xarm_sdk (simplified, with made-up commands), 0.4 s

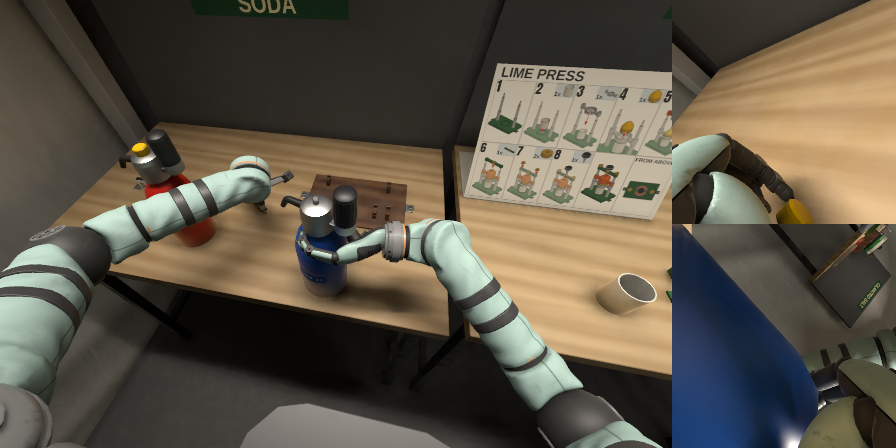R 430 123 173, 49 87 1, -87 49 1, 49, tips 7 10 105, 15 77 105, 3 66 105. L 591 337 16, 9 -6 -99, -57 -82 0, 20, tips 13 -17 104, 13 -62 106, 5 -36 62. Base. Head 12 43. Camera 149 19 559, 60 15 -78, 21 -98 -3
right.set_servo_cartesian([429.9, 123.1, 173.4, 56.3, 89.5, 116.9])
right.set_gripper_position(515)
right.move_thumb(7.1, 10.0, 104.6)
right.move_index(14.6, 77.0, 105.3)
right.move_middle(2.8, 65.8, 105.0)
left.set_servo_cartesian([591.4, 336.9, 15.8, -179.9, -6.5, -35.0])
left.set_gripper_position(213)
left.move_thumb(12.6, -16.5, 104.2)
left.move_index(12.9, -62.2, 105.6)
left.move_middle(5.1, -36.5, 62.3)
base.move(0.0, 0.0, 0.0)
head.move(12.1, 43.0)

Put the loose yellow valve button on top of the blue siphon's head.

right.set_servo_cartesian([432.0, 121.9, 168.0, -14.3, 89.9, 46.3])
right.set_gripper_position(360)
right.move_thumb(16.0, 34.0, 101.6)
right.move_index(17.2, 57.9, 106.4)
right.move_middle(3.5, 57.6, 102.9)
left.set_servo_cartesian([595.1, 334.6, 14.9, -180.2, 19.6, -35.1])
left.set_gripper_position(216)
left.move_thumb(12.8, -16.9, 104.2)
left.move_middle(4.8, -36.6, 61.6)
base.move(-0.2, 0.0, 0.0)
head.move(11.9, 43.1)
